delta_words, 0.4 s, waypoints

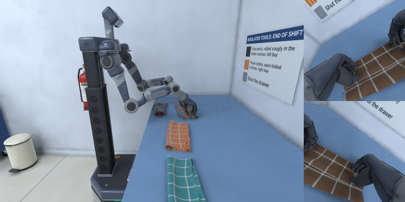R 256 434 1082, 4 99 15, 100 -4 3, 14, tips 15 32 125, 21 61 125, 4 61 125, -12 62 122, -27 64 109. L 245 435 1254, 4 99 -15, -100 4 -3, 13, tips 15 -33 124, 21 -61 126, 4 -61 125, -13 -62 122, -27 -63 109. Base. Camera 1282, -1 30 95, 100 4 0

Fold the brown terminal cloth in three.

R down 11 tipaway 0 close 1t500501500i500501500m500502500r500500500l500500500 L down 10 tipaway 0t500500500i500500500m500500500r500500500l500500500 B500500500
